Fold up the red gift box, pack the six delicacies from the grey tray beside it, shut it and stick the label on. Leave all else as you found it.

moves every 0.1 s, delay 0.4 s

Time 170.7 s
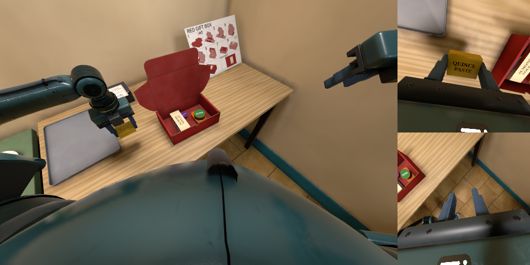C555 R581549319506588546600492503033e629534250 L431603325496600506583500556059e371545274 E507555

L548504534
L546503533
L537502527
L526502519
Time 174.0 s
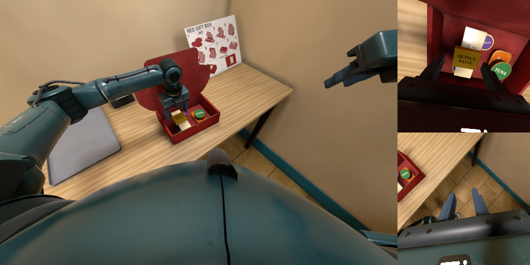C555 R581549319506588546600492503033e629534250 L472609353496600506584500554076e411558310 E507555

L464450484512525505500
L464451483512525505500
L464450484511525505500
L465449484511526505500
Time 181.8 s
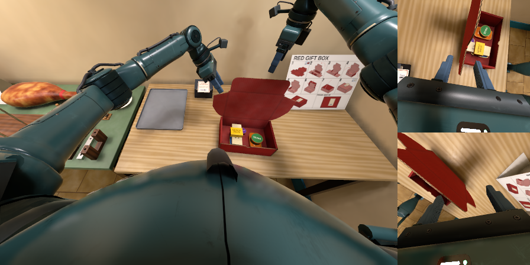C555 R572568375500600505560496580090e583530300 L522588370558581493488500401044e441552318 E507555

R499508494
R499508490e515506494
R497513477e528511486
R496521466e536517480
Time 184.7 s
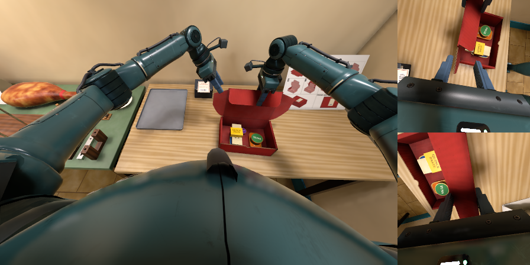C555 R564603364500600499512501599041e592549294 L522588370558581493488500401044e441552318 E507555

R500501501500500500478
hold
hold
hold
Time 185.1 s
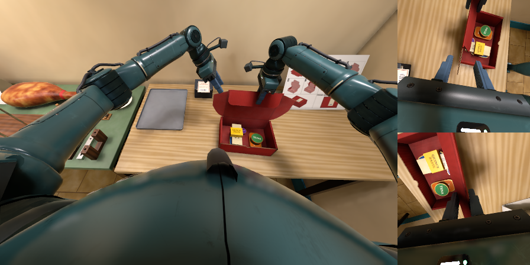C555 R564603363500600500512500599017e592549294 L522588370558581493488500401044e441552318 E507555

R500500501501500500540
R500500501501500500540
R500500501502500500540
R500500501502500500540
R500500502501500500540
R500500502501500500540
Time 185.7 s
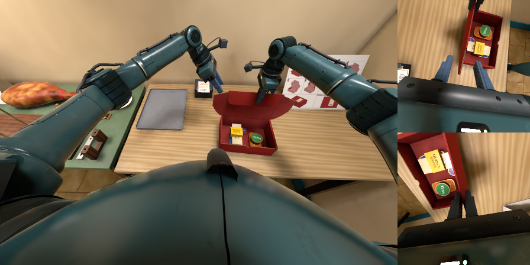C555 R564604363500600499512501599008e592549294 L522588370558581493488500401044e441552318 E507555

R500500501501500500540
hold
hold
hold
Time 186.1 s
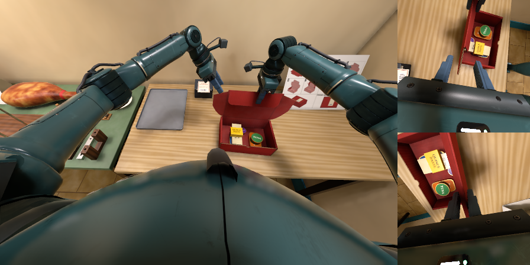C555 R564603364500600499512501599021e592549294 L522588370558581493488500401044e441552318 E507555

R500501500
hold
R500494499
R500482497
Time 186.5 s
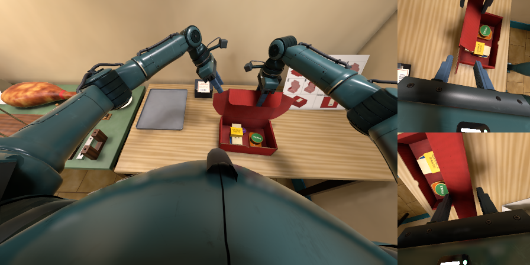C555 R564603364500600500512500599056e592549294 L522588370558581493488500401044e441552318 E507555

R500468495e507484499
R501457493e508478499
R507458493500500504500
R517466495501500511500
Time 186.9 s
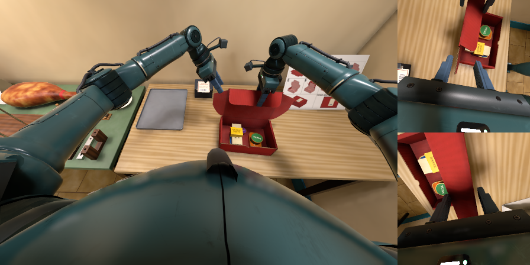C555 R564601363500600500512500599056e592549294 L522588370558581493488500401044e441552318 E507555

R528479497502500518500
R537489499502500522500
R540495500503500524500
R541496501503500525500
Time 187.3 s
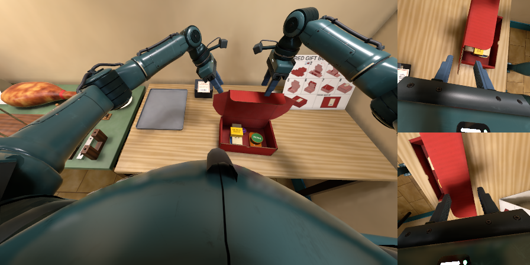C555 R566585361496600501512500599056e597541293 L522588370558581493488500401044e441552318 E507555

R539502500503500523500
R535513500502500519500
R526521500501500512500
R514524500501500505500
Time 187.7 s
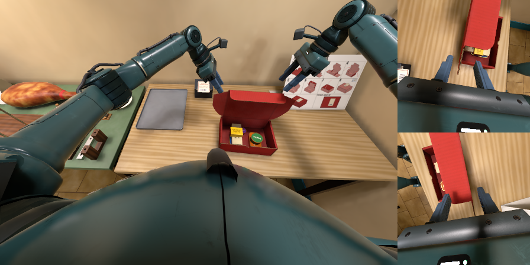C555 R582580360463593505512500599056e606543285 L522588370558581493488500401044e441552318 E507555

R506519500
R502509500
hold
R500500500
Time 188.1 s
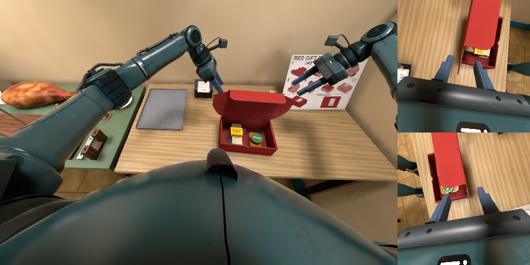C555 R595585360441581507512500599056e606546284 L522588370558581493488500401044e440552318 E507555

hold
R499500500 L499500500
R497500500 L496500501 B500497500
R494500501 L493500501 B500494500
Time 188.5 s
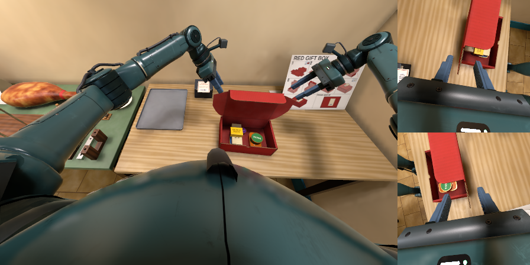C555 R596589360442581507512500599056e606548285 L522588370558581493488500401044e441552318 E507555

R491500501 L492500501 B500491500
R489500501 L490500501 B500488499
R487500501 L486501501 B501486499
R487500501 L486500501e488498500 B501486500
R487501501 L487500502 B500487500
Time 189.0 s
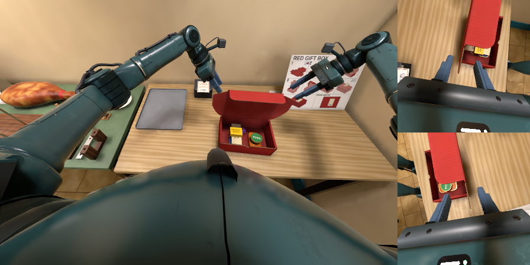C555 R595589360442581507513500599056e606548284 L520588370558581493488500401044e440552318 E507555

R487500501e502499499 L488499502 B500488500
R489499501 L489500500 B500489500
R493499501 L491500500 B500491500
R495500501 L494501501 B500494500
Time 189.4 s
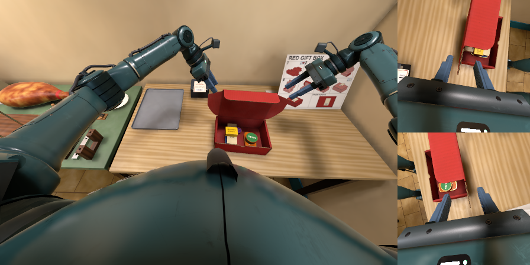C555 R589589361442581507512500599056e606550283 L515588371558581493488500401044e435552317 E507555

R497500500
hold
hold
hold
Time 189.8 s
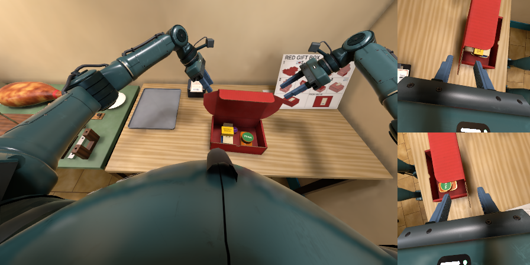C555 R585589361442581507512500599056e607550283 L510588371558581493488500401044e431552317 E507555

hold
R502518503498499500480 L503517502498500500492
R502535506496499501500 L504535504496500500500
R501544505 L503544503
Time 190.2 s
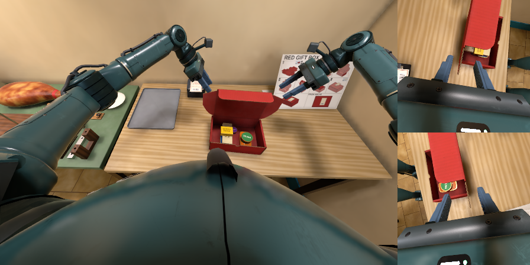C555 R584589361442581507512500599056e607550283 L510588371558581493488500401044e431552317 E507555

R501541501 L501540500
R500525498 L500524498
L500508499
hold
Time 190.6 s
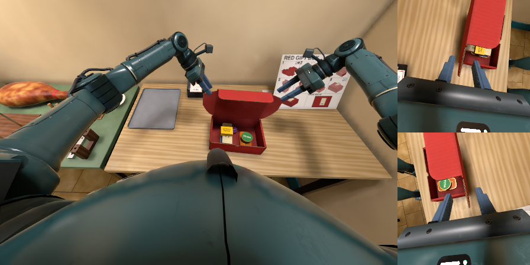C555 R584596363441581504512503599045e603551287 L511595372558581490488497401036e435555317 E507555

hold
R501500500500500499464 L500500500500500501464
hold
R500500501500500500500
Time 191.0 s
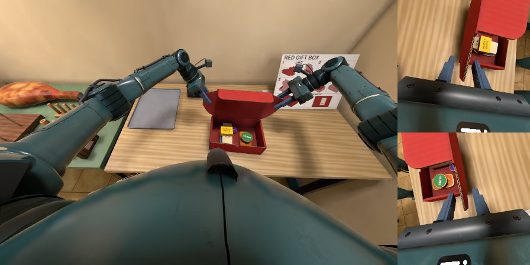C555 R584608362441581504511504599036e599556288 L511606372558581490488496401036e437560315 E507555

hold
hold
hold
hold
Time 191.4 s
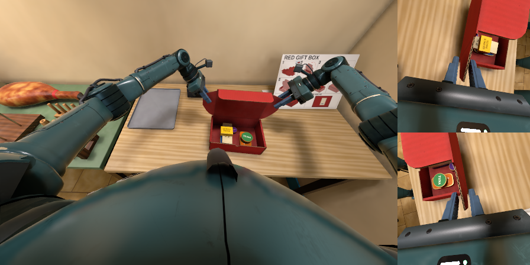C555 R585608362442581504512504599018e600555288 L511606372558581490488496401017e437560315 E507555

hold
R500500500500501500500 L500500500500498500500
R500500498500507500500 L500500498500492500500
R499500496500515499500 L500499497500485500500
R499500494500523499500 L501499494500478500500e471504495
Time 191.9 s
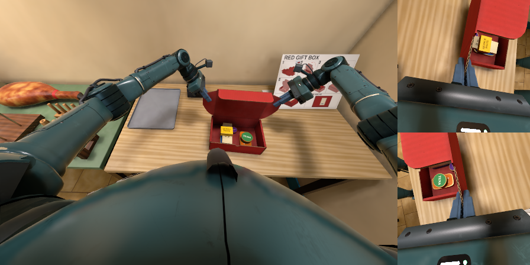C555 R585608363441581504512504599002e599555288 L511606372558581490488496401002e437560315 E507555

R498500493500528499500e534507460 L501499493500472500500
R497499493500529499500e529502462 L502498492500470500500
R496499493500530499500e523499467 L503498493499470500500
R496500494500530499500e518497473 L504498493499470500500
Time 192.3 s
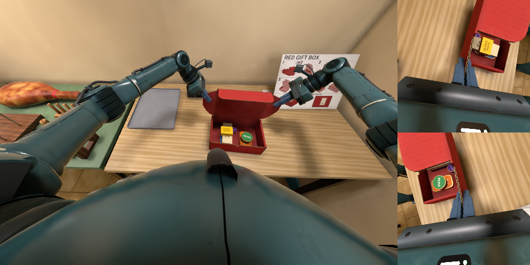C555 R584608362443581510523504597002e605558282 L511606371558581497500497400002e432562314 E507555

R495500495499530499500 L504498493499470501500
R494500495499530499500 L505498494499470501500
R494500495499530499500 L506498495499471501500
R494501496500530499500 L506499495500471500500
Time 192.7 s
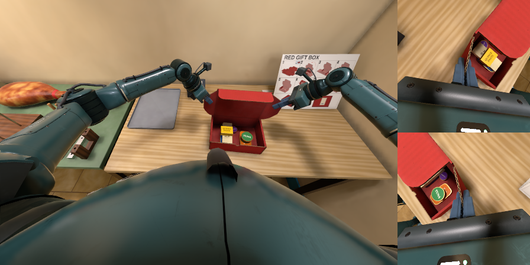C555 R583607359453582533561503579002e617560266 L511606368553582522541498409002e421562312 E507555

R494502496501529499500 L507500494501470500500
R493503494504529499500 L507500492504471499500
R493504492507528500500 L506501490507472498500
R493504491509528500500 L506502489509472497500
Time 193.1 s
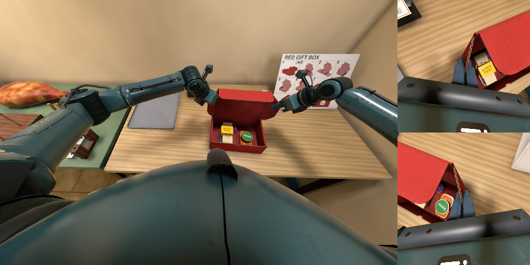C555 R580607356477582551592502539002e622558259 L514606365535583545580499440002e426563313 E507555

R494505490512526501500 L505503488511474496500
R497509486519516500500 L502507484519485495500e512515492
R498513480526506498500 L498511480526494496500
R500516479528500496500 L497514479528500497500
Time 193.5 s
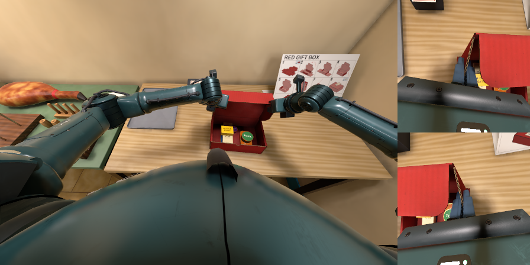C555 R577608354498579561600500503002e621562259 L516606362515579560597501474002e435567312 E507555

R501518480526499495500 L496516480526502497500
R501519484525498495500e494520474 L496517483526503498500e500518488
R502520486524498494500e491520481 L496519485525503499500e504517488
R502519488521498494500e490518489 L497518487523503499500e507516488
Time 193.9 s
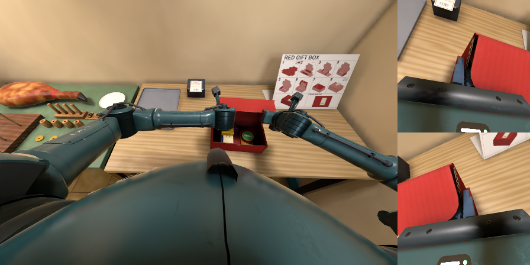C555 R574611348515558580598504479002e619570252 L517610355503558581600497498002e441574309 E507555

R502516491517499495500e489516495 L498516490519503499500
R502511496511500496500 L499510494513502499500
R501505499504501498500 L499505497
hold
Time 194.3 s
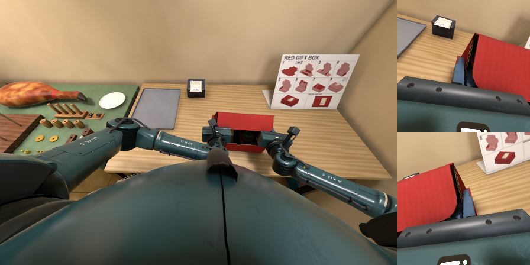C555 R574618341513522597599504485002e617579240 L516617349508523597600497493002e441582304 E507555

hold
R501500501499501499540
R501500501499501499540
R500500500500501500540
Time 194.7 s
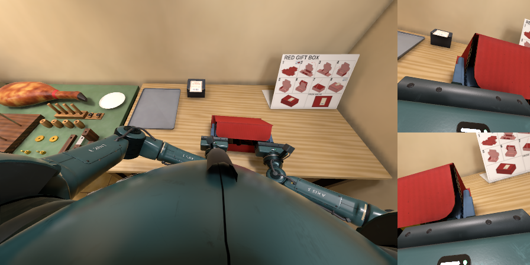C555 R574623338511503599599502489002e614584238 L515621346510504599600499490002e443586300 E507555

R500500500500501500540
R500501500500500500540
R500500500500500500540
R500500499500500500533
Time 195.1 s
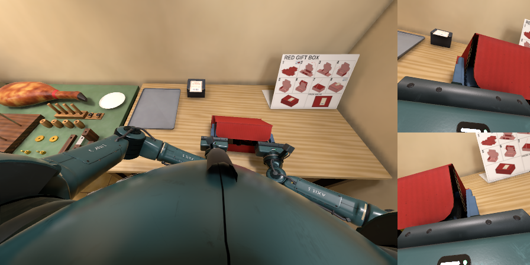C555 R574623338512504599599501488016e614584238 L515621346510504599599499490002e443586300 E507555

hold
hold
hold
R500500498
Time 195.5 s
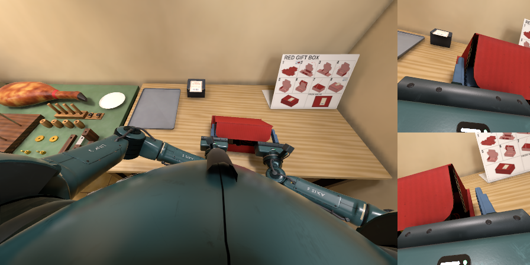C555 R574623338512503599599502487052e614584238 L515622346510504599599499490002e443586300 E507555

R499499485
R501498471499499499500
R513498464493497495500 L500499499
R528496465486496491500
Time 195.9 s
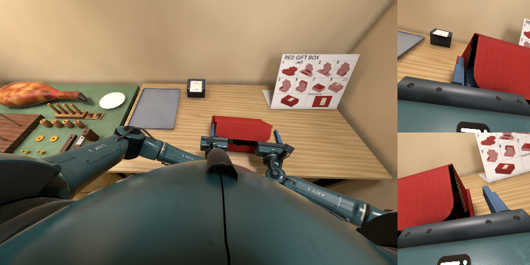C555 R574623338512503599599502487076e614584238 L515622346510504599599499490002e443586300 E507555

R536491476478495486500
R535486488473493481500
R521482496475489481500
R506480498478487482500
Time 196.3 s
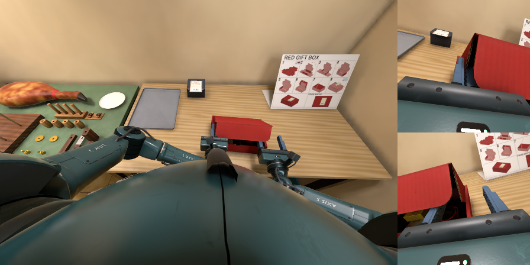C555 R576623327511507599599498489076e619578232 L515622346510505599599499490002e443586300 E507555

R498478499480487483500
R495478499481487484500
R494478499481487485500
R493479499480487484500
